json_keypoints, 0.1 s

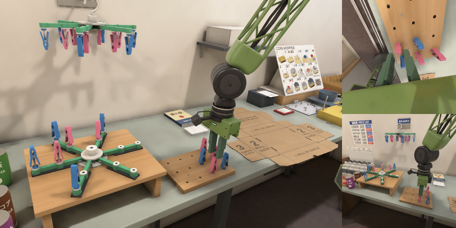R 661 36 81, 0 0 -100, 63 -78 0, 25. Base. Camera 751 712 497, 8 -92 -40, -99 -11 7
{"arm": {"points": [660.8, 36.1, 201.2, 646.9, 53.8, 81.3, 674.9, 18.9, 81.2]}, "base": [0.0, 0.0, 0.000]}

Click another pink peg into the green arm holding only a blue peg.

{"arm": {"points": [660.8, 36.3, 198.4, 646.8, 53.9, 78.4, 674.9, 19.0, 78.4]}}
